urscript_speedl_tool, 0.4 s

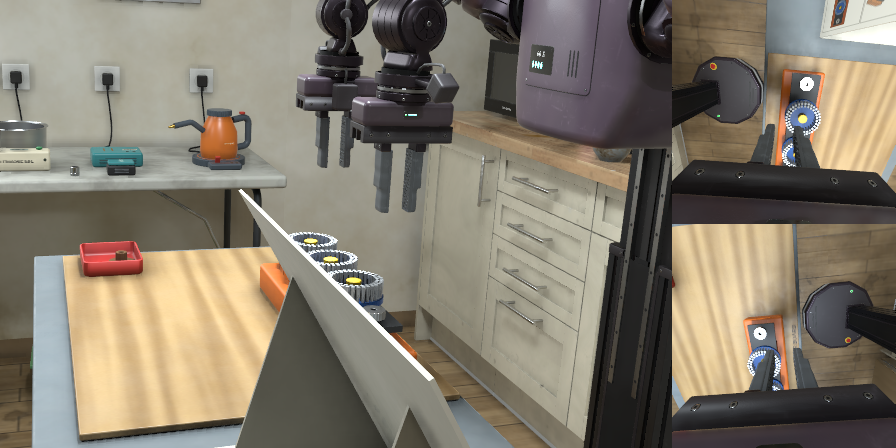R 8 222 1251, 0 100 0, 95 0 32, 23. L 83 224 996, -1 100 0, -95 -1 -32, 23. Base. Camera 435, 1 25 97, 100 -5 0

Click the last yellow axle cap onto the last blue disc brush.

speedl(in_tool([-0.001, -0.001, 0.000, 0.00, 0.00, 0.00]), a=5) # right
rq_move(201) # right
speedl(in_tool([0.007, -0.016, -0.003, 0.00, 0.00, 0.00]), a=5) # left
rq_move(201) # left
set_base([0.000, 0.000, 0.000])
